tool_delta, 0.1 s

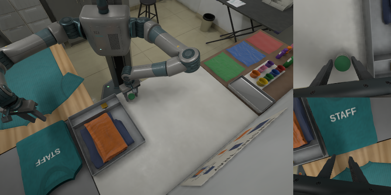R -585 745 309, 0 100 0, -99 0 -14, 46. L -99 892 546, 0 100 0, -83 0 -56, 66. Base. Camera 1715, 1 85 52, 100 -1 0

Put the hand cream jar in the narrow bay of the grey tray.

R500500500 L500500500500500500498 B500500500
